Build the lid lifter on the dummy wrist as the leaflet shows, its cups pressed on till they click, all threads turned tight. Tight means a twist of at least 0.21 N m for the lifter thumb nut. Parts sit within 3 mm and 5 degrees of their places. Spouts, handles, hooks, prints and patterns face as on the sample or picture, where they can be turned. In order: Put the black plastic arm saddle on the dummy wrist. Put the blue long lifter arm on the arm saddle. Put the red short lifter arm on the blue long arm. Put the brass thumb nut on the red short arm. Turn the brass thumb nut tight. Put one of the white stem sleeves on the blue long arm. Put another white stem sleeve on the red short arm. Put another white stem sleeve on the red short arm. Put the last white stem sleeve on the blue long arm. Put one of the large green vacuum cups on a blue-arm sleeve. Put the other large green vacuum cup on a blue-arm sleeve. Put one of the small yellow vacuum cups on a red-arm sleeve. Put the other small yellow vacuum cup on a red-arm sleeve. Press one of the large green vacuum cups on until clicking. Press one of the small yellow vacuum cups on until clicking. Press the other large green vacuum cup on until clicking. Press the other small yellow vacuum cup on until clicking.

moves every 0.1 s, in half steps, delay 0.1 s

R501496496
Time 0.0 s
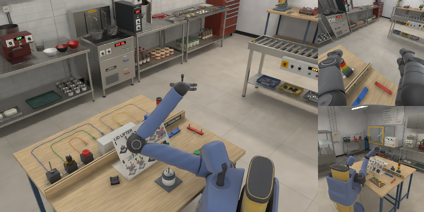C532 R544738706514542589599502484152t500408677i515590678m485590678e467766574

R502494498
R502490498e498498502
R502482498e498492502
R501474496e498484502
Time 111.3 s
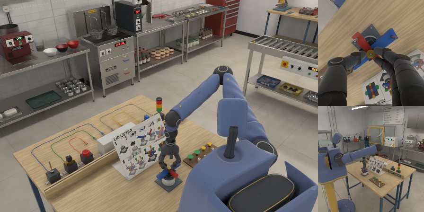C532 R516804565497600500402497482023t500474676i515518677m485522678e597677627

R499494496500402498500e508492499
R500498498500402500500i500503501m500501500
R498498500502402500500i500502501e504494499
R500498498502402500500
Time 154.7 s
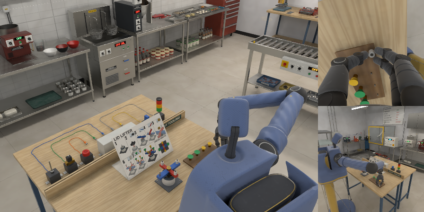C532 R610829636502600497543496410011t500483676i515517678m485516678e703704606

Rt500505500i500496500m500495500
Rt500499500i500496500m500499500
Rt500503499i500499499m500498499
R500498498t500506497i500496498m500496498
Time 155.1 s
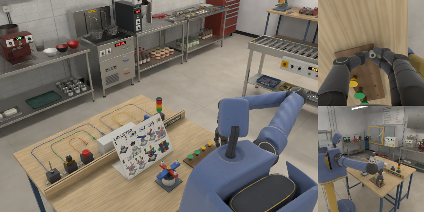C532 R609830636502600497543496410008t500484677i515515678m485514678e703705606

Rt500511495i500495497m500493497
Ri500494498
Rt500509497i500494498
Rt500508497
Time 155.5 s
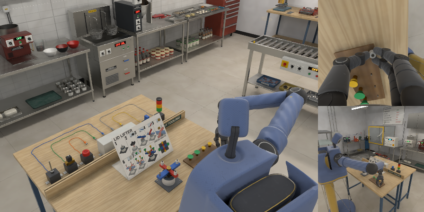C532 R610830636501600497543496410005t500487675i515515677m485513678e703705606

R499494496i500493498
R499480496
R497464494
R484450486
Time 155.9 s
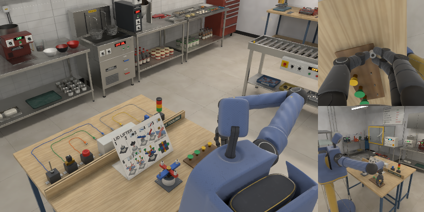C532 R609826635501600497543497410005t500487676i515515678m485513678e704704605

R469442473
R446438454
R427442439e455462525
R414450429e439456534
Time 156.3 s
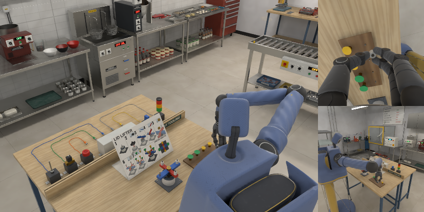C532 R599815627501600497543497410005t500487676i515515678m485513678e699698609

R407454424500498500500e429454536
R406460420e419458537
R408464422e415462536
R406466420e411466537
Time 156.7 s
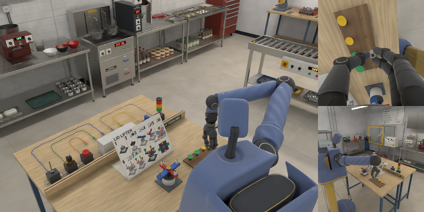C532 R580806611502600498544497410005t500487676i515515678m485513678e680688617

R404470418e402464534
R402472419e392462532
R400472419e385462527
R402472417498498502500e384468521
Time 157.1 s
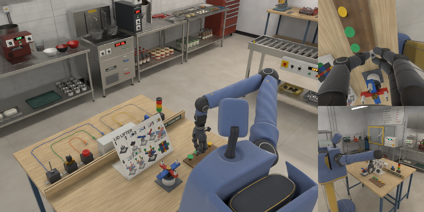C532 R560801595502600498544497410005t500487676i515515678m485513678e655678624

R404474418e385472514
R402476420e382474511
R401476423e377476504
R399476423e376478498
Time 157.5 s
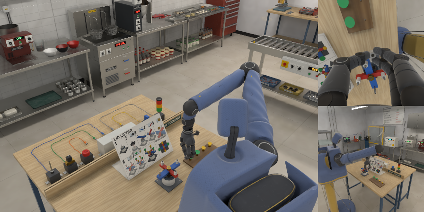C532 R539796579502600498545497411005t500487676i515515678m485513678e627671626

R395476426e377480491
R396478432498498502500e382484486
R402482435e390488483
R409488440e400494482
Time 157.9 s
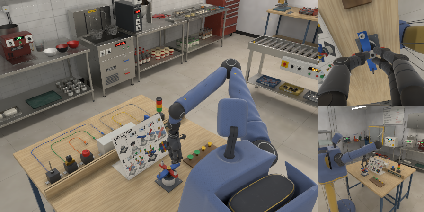C532 R518792564502600497545497411005t500487676i515515678m485513678e599666623

R418494446
R436502456
R450510465
R468516477
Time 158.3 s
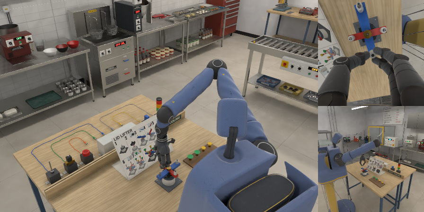C532 R503792555502600497545497411005t500487676i515515678m485513678e582666619

R482518487
R493512493
hold
hold
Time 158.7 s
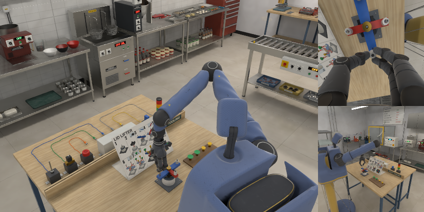C532 R501795554501600497545497411005t500487676i515515678m485513678e578669619

hold
hold
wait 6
R501498496
hold
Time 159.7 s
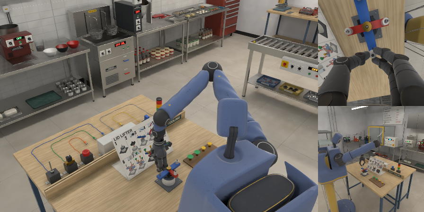C532 R501795554501600497545497411005t500487676i515515678m485513678e578669619

hold
hold
Rt500507498i500492497
hold
hold
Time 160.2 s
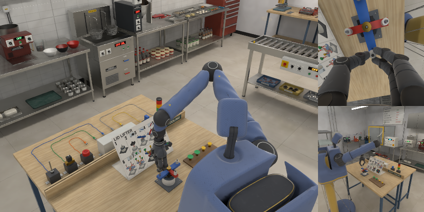C532 R501795554501600497545497411005t500486676i515514678m485513678e578669619

hold
hold
R499500496498500498500
R499502496495500495500
R499506496495500495500
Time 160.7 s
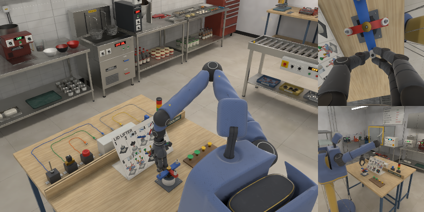C532 R501795553502600496545495411005t500486676i515514678m485513678e578669619

R497506494497500494500
R497506496
R499506496e500504502
R501508496e503504504
